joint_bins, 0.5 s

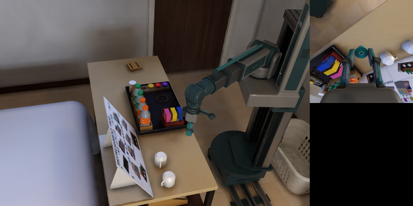R joints -46 96 91 92 0 -96 62, 492 462 129, 0 0 -100, 28 96 0, 36. Torso joints 602. Base. Camera 703 1532 1225, -3 -75 -66, -100 0 4

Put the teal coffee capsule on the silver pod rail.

167 134 120 120 128 122 89 89 128 128 128 128
